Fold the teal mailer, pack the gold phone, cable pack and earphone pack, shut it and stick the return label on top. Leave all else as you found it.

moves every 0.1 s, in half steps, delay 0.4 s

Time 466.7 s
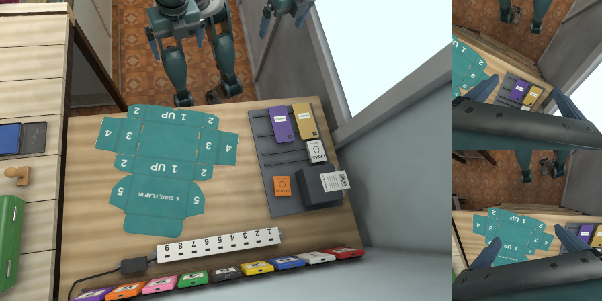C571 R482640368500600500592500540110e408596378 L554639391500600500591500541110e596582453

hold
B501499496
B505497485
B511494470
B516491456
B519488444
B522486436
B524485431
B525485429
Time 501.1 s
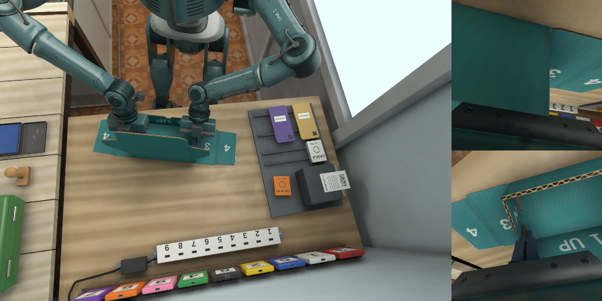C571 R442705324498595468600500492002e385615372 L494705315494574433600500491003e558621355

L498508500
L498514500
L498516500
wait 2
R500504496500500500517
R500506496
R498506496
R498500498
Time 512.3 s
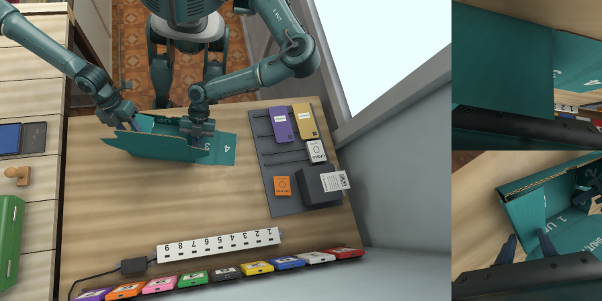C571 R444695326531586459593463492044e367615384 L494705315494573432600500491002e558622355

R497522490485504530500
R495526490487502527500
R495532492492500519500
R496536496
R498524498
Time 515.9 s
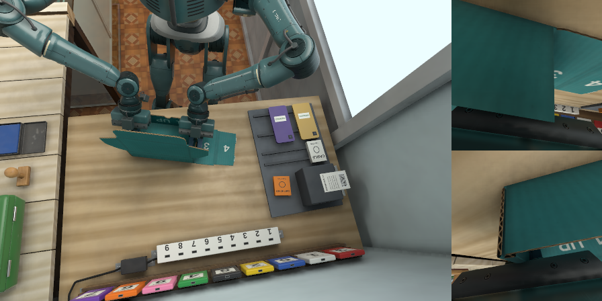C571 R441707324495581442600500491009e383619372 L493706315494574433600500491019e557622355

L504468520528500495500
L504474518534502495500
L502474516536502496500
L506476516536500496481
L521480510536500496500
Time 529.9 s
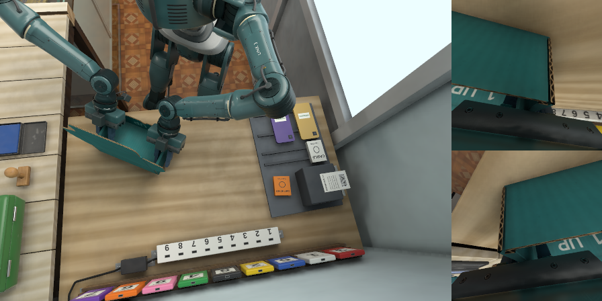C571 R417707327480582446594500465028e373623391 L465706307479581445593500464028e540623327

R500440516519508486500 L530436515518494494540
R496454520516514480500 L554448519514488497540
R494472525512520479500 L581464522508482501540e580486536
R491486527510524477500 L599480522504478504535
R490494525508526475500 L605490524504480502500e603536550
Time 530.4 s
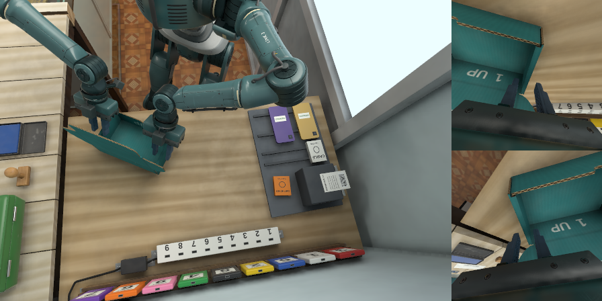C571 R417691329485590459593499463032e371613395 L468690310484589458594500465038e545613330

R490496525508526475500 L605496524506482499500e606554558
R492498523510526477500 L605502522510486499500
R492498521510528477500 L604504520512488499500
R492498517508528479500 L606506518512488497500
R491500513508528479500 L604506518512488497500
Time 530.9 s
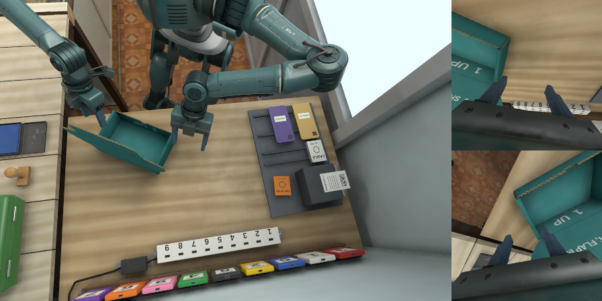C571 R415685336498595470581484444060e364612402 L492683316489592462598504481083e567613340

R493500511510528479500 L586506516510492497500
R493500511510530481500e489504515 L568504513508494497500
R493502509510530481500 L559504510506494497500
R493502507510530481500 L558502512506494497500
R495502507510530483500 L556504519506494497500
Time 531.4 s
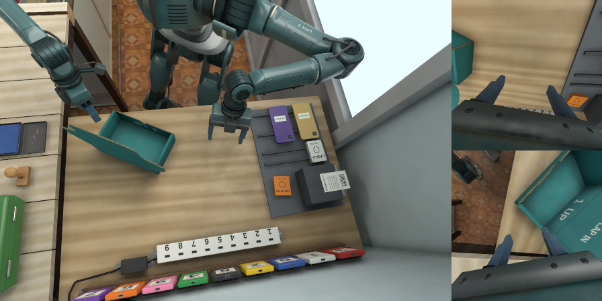C571 R413685341511597477559475423060e358615409 L519684322493596472600505492086e591631363

R494502505510530483500 L556504521506494499500
R494502503512530483500 L557504523506494499500
R496504502512530483500 L557502524508494499500
R496504502511530485500 L574504533510492497500
R494504503511530485500 L593506543512490497500e503522590
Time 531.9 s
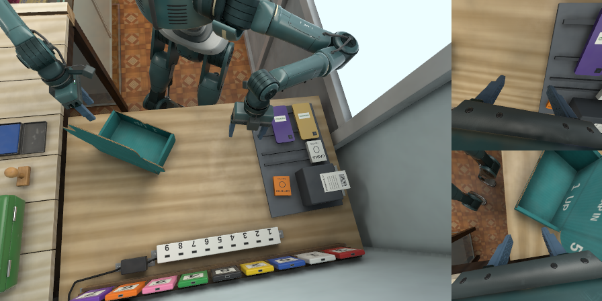C571 R411685343522596482530476408060e355617413 L535684327496597477600504497086e598642380

R494502503510530483500 L599506548512490499500e504494600
R496502502512530483500 L599506546512490499500e501478592
R496504500512530483500 L600506540514490497500e500470576
R496504500511530485500 L602506536514488497500e498458564
R494504501511530485500 L604508534512488499500e495458553
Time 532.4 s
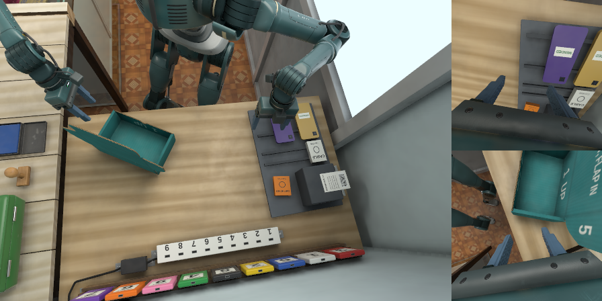C571 R409686344533593484499484401060e353620416 L556685336497599486600503505086e600651400

R494504503511528485500 L600514532510490499500e492478543
R496502500507518489500 L583530526508494497500
L560544518
L531532509
hold
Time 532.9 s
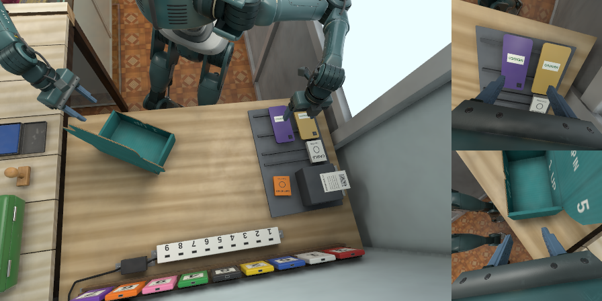C571 R408687344542589484469497405060e351623419 L584687347499600497599501515086e599642420

L500500500
hold
hold
hold
R500498502
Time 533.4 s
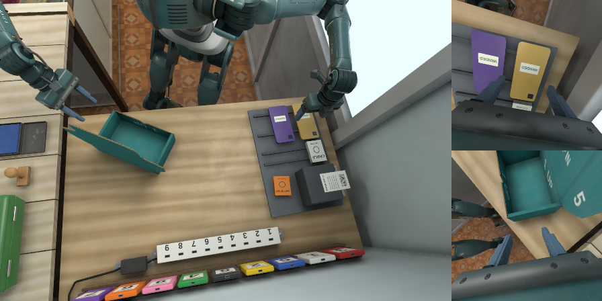C571 R408687344544588483464500407060e350624420 L594694351500600500599500517086e598641426

R502498502 L500498500
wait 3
L502522504
L503544508e496510504
L503550506e496514504
L500540502500500500493e498510500
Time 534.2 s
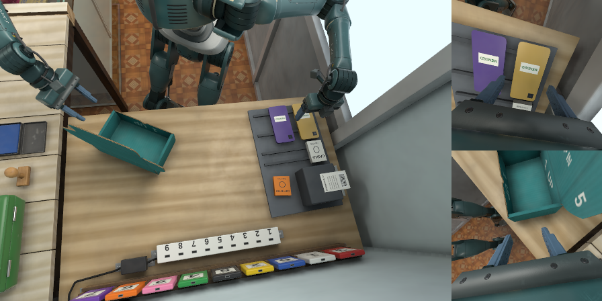C571 R408687345544588483464500407060e350623420 L594694351500600500599500517086e598641426

L500524500e502496496
L500510498e502492500
L500502500500500500493e502490498
Le500496502
L500500500500500500493
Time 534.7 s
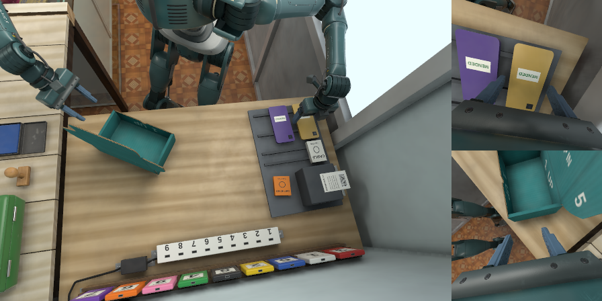C571 R408687345544588483464500407060e350623420 L595703352500600500599500517085e597643427

hold
hold
L496476498
L485454495500498500493
L463452488500494500504
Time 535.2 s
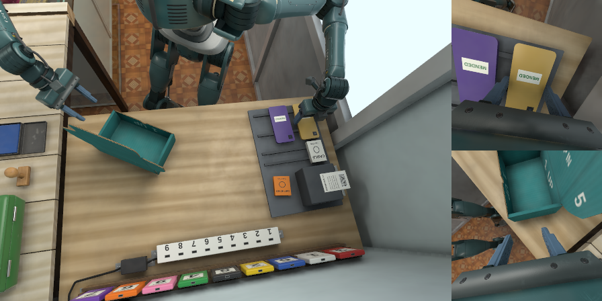C571 R408687345544588483464500407060e350623420 L595704352500600500599500517070e598642426

L438460478500488500500e509500471
L417472470500484500500e511506453
L404482467500482502500
L400488466500480502500
L400488466500480502500
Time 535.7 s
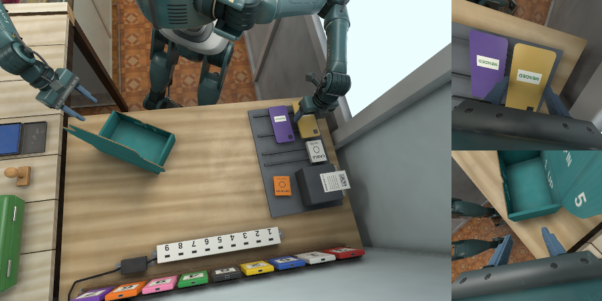C571 R408687345544588483464500407060e350623420 L591697351500600500598500519070e598640425

L400486466500480500500e507496409
L400486466500480500500e498496396
L400486466500478502500
L400488466500478502500
L400488466500480502500
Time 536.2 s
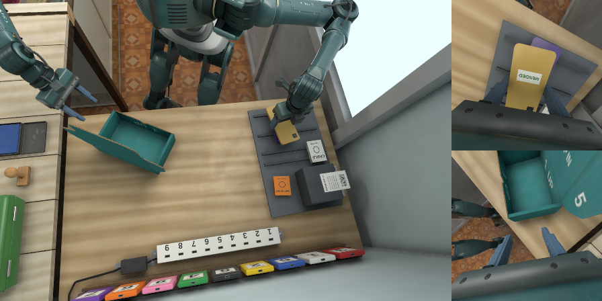C571 R408687345544588483464500407060e350623420 L566692341500600500593500535070e602639407

L400488466500480500500
L400486466500480500500
L400486466500480502500
L400486466500480502500
L400486466498480500500e425474411
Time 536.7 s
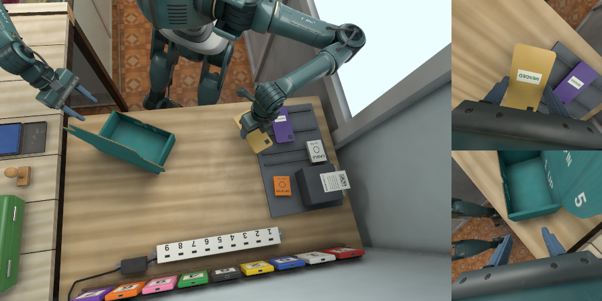C571 R408687345544588483464500407060e350623420 L538689332500600500585500553070e598635377

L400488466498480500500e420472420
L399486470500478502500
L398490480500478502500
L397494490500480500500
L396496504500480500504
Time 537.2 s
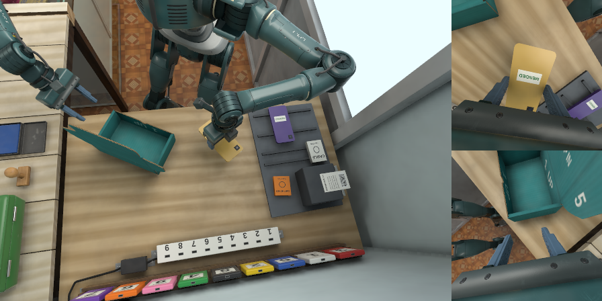C571 R408687345544588483464500407060e350624420 L511685322501600500573499568070e580628349

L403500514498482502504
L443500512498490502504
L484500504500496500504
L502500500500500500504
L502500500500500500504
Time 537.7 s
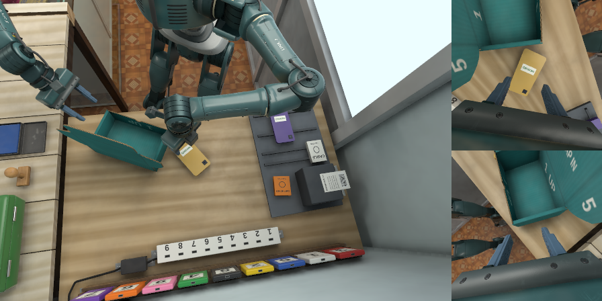C571 R408687345544588483464500407060e350623420 L483683318501600501558499581061e555624332

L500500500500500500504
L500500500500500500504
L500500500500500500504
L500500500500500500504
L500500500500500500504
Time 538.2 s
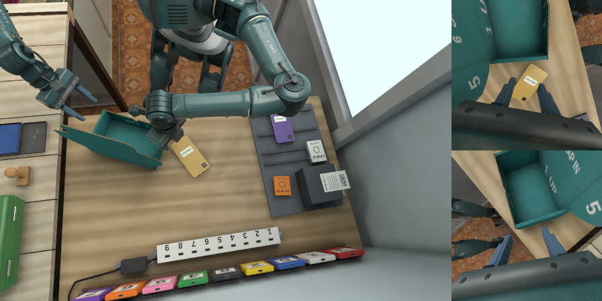C571 R408687345544588483464500407060e350624420 L475683319500600500554500584046e549623329

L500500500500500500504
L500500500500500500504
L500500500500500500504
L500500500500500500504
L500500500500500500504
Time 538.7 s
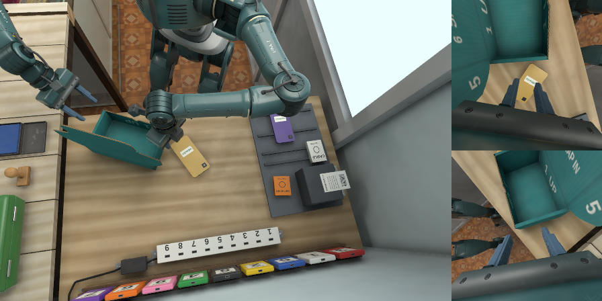C571 R408687345544588483464500407060e350624420 L475683319500600500554500584031e549624329

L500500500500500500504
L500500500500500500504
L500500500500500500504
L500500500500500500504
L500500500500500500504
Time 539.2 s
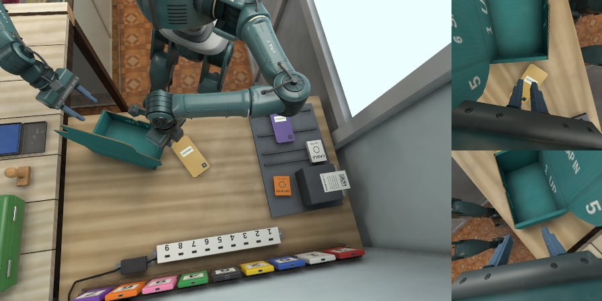C571 R408687345544588483464500407060e350624420 L475683319500600500554500584016e549624329

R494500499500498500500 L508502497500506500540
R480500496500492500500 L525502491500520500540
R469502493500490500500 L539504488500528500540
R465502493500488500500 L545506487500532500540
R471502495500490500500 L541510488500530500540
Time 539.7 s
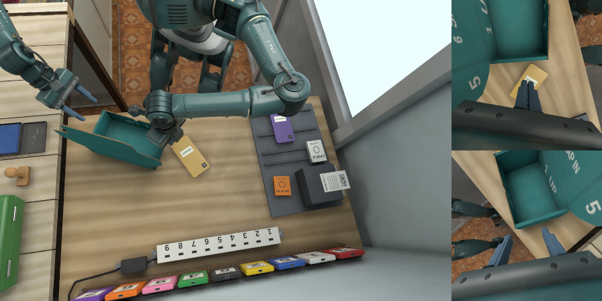C571 R408687345544588483464500407060e350624420 L475683319500600500554500584001e549624329

R486500497 L537518486500528500540
L529530489500522500540
R500500500 L516540494500510500536
L504544500
L500546500500500500500
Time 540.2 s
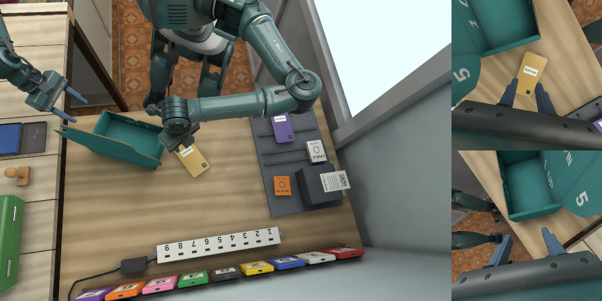C571 R400687343545588487472500404060e350625420 L485685316500600500573500569041e557625332

L500536500
L500518500
hold
hold
L500520500
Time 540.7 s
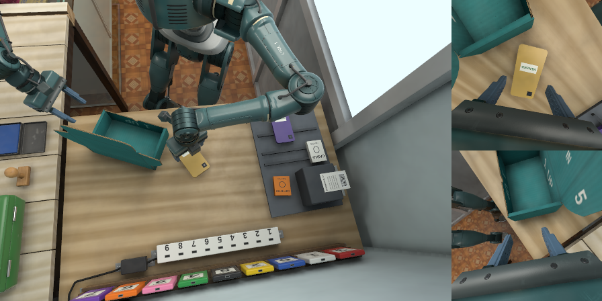C571 R400687343545588487472500404060e350626420 L489695315500600500579500561085e560630333

L502538500
L502540500
L500532500e494504497
L498530500
L500526498500500500492
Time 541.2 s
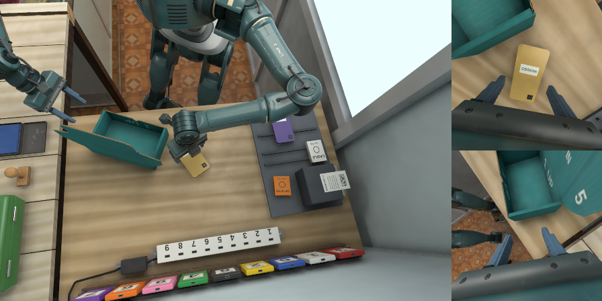C571 R400687343545588487472500404060e350626420 L489699315500600500579500561086e560631333

L502518500
L500506500500500500492
L500500500500500500492
L500500500500500500492
hold
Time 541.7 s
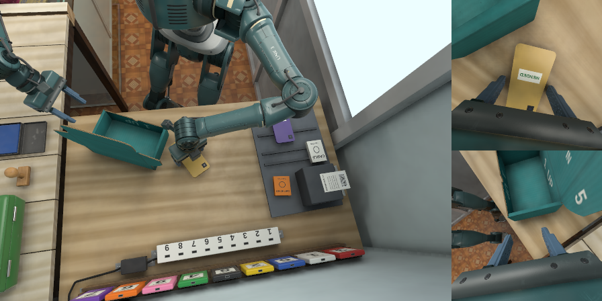C571 R400687343545588487472500404060e350626420 L489708315500600500579500561081e559634333

hold
L500500500500500500492
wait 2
L502480502
L504458504
L502440504500494500500
L499432508500488500500
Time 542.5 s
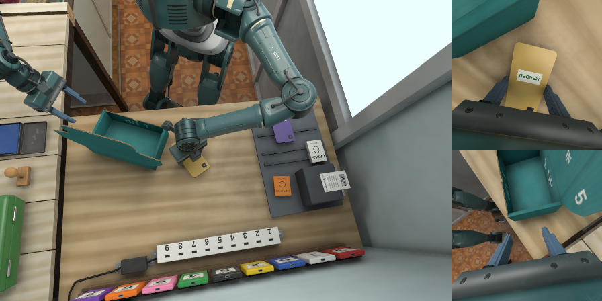C571 R400687343545588487472500404060e350626420 L489709315500600500579500561070e559634333

L491426511500482500500
L483428514500476500500
L466446517500470500500
L446468519500468500500
L432484519500466500500e439482476
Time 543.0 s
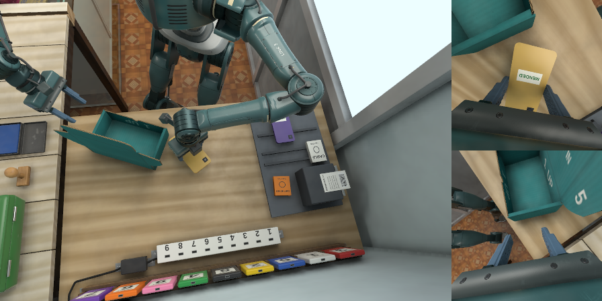C571 R400687343545588487472500404060e350626420 L489696316500600500575500566070e561630334

L426494519500466500500
L422498520500470500500
L419498518500474500500
L417498516500478500500
L419500516500484502500
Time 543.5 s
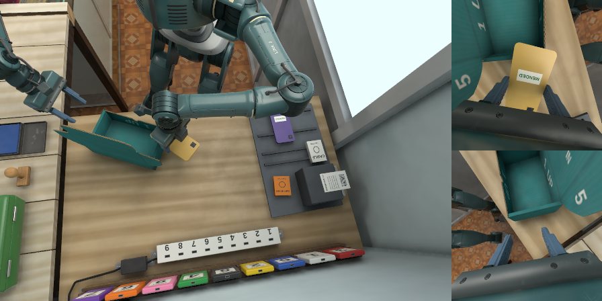C571 R400687343545588487472500404060e350626420 L476685321500600500553500585070e552625330

L419500516500488502500
L423502516500488500500
L429506513500490500500
L441510510500492502500
L466506505
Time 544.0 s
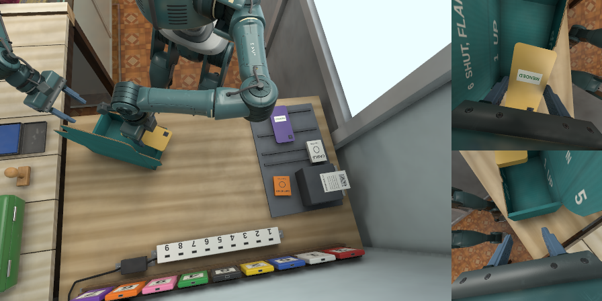C571 R400687343545588487472500404060e350626420 L454685325500600500534500594070e530624325

hold
hold
hold
hold
hold
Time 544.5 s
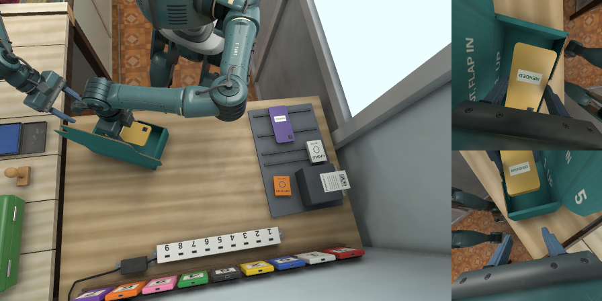C571 R400687343545588487472500404060e350626420 L439687328500600500527500596070e513625326

L500526496
L497554494e494522499
L497564494e492524501
Re500502500 L498560496
R500500500 L500554500
L500544500
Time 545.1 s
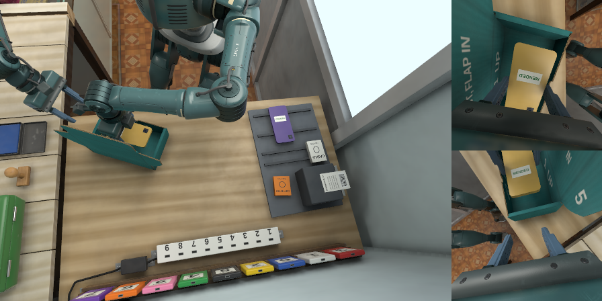C571 R400687343545588487472500404060e350626420 L439691328500600500527500596070e514627326

L500538500
L500524500
L500510500
hold
hold
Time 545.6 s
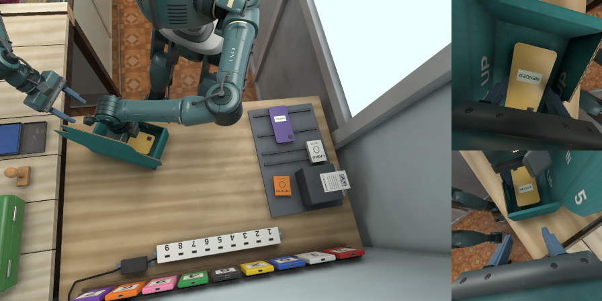C571 R400687343545588487472500404060e350625420 L439706327500600500527500596070e512633326

hold
L500500500500500500510
L500500500500500500509
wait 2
L500488502
L500464502
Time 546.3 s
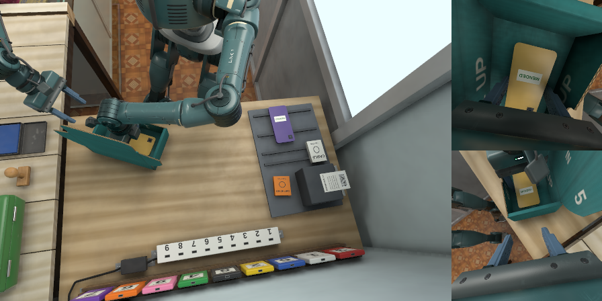C571 R400687343545588487472500404060e350625420 L439708327500600500527500596073e511635326

L500438500
L502418502
L516416500500502500497
L542428496500508500500
L569450491500514498500
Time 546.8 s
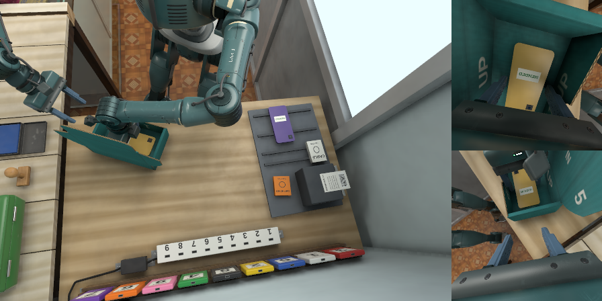C571 R400687343545588487472500404060e350625420 L439705327500600500527500596079e512633326

L589474485500518498500
L599488482500520500500
L605492482500520500500
L603492484500520500500
L601494484500522500500
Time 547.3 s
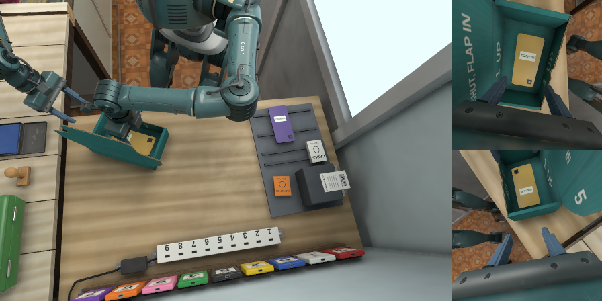C571 R400687343545588487472500404060e350625420 L447685326500600500533500595076e522624325

L603496486500522498500
L605498489500520498500
L604500494500520500500
L604502496500522500500
L604504498500522498500
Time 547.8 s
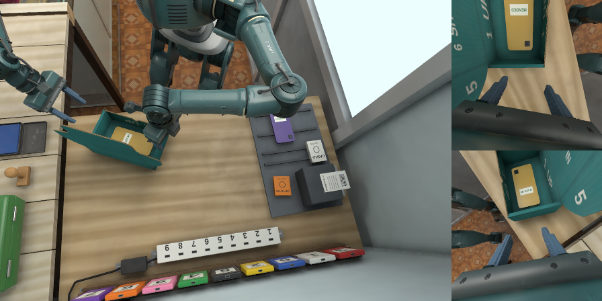C571 R400687343545588487472500404060e350625420 L475683322499600499551501586076e550624329

L604504500500522498500
L602504500500522498500
L604504498500522498500
L604504498500522500500
L602504500500522500500
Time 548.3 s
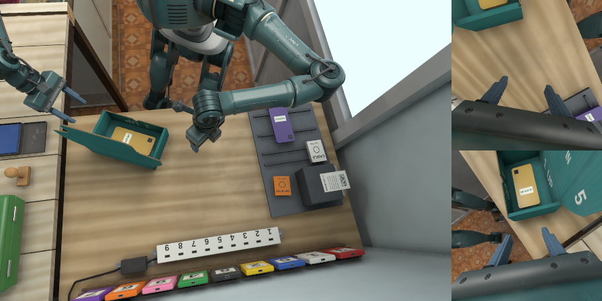C571 R400687343545588487472500404060e350625420 L504683320499600499567501574076e575628344

L602504500500522498500
L604504498500522498500e532516575
L606504497500522500500e525520572
L604504500500522500500e521520566
L602504500500522498500
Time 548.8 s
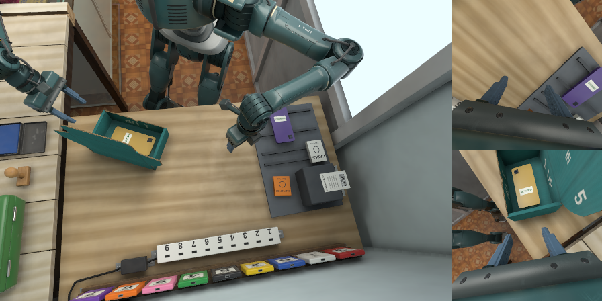C571 R400687343545588487472500404060e350625420 L532684320499600499581501559076e593632366

L604504498500522498500
L604504498498522498500
L604504500498522498500
L604504500500522498500e503510528
L602508498500522500500
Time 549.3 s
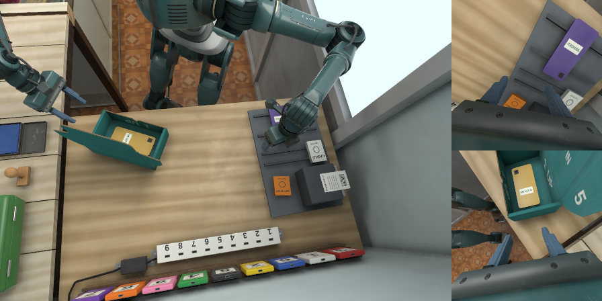C571 R400687343545588487472500404060e350625420 L561685321499600500591501541076e600636385

L590522497500516500500
L572540499500510498500
L546538499
L520518500
hold
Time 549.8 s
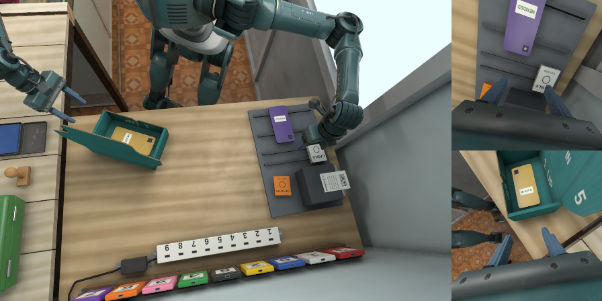C571 R400687343545588487472500404060e350625420 L590686320498600500598502522076e601638394

hold
hold
L500518504
L503536508500500498500e501506506
L505538506e500506504
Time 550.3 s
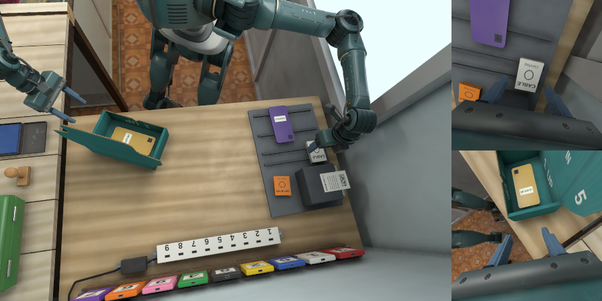C571 R400687343545588487472500404060e350625420 L601693321499600500599501517076e602638395

L502530500e500504500
L500526500e500502498
L500526500500500500497e500502498
L500518500
L500508500500500500497
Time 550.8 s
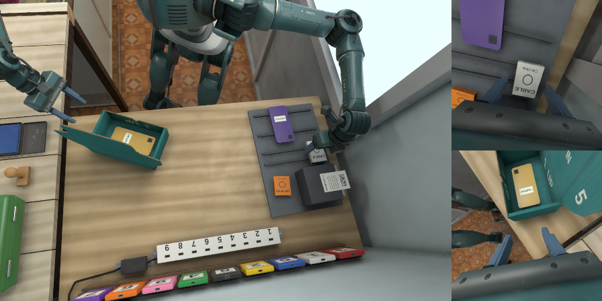C571 R400687343545588487472500404060e350626420 L601699322500600500599500517076e602639396

hold
L500500500498500500497
hold
L500498500500500500497
hold
